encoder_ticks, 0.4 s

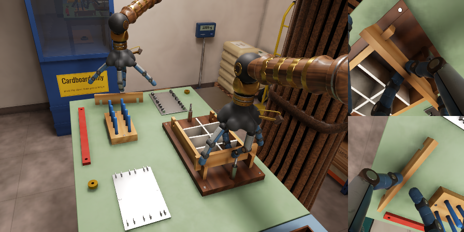R joints 61 72 -110 94 69 -72 -32, 649 -372 940, 0 0 -100, 32 95 0, 24, tips 0 -22 179, 146 0 157, 0 22 179, -146 0 157. L joints 55 74 -131 131 48 -75 6, 402 195 941, 2 4 -100, -12 99 4, 5, tips 0 11 177, 121 0 175, 0 -13 178, -116 1 177. Torso joints 544. Base. Camera 829 722 1475, -32 -78 -53, -94 35 5
2737,2865,792,3112,2837,1232,1688,24,0,-22,179,146,0,157,0,22,179,-146,0,157,2670,2894,557,3537,2595,1197,2114,5,0,11,177,121,0,175,0,-13,178,-116,1,177,544,0,0,2048

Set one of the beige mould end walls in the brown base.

2738,2865,792,3112,2837,1232,1688,24,0,-21,179,147,0,157,0,22,179,-145,0,158,2665,2889,558,3535,2593,1193,2118,0,0,-16,156,121,0,175,0,28,142,-115,0,177,544,0,0,2048
